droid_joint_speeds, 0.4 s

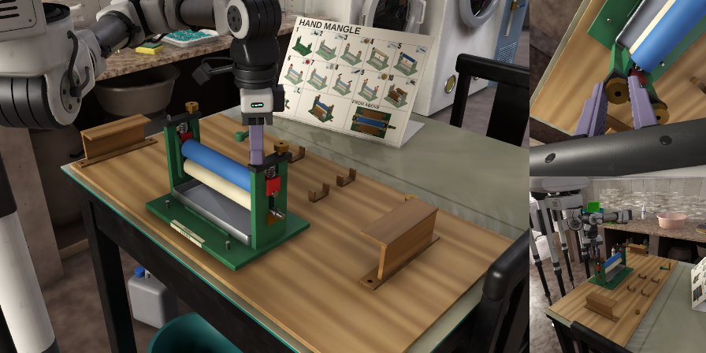R joints -40 93 75 137 77 98 121, 521 -151 220, 0 0 -100, 63 77 0, 24. Torso joints 660. Base. Camera 5 -724 609, 59 64 -49, 73 -68 0

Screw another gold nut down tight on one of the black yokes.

[0.03, -0.09, -0.04, 0.00, 0.03, 0.08, 1.04, 1.00, 0.000, 0.000, 0.000, 0.000]
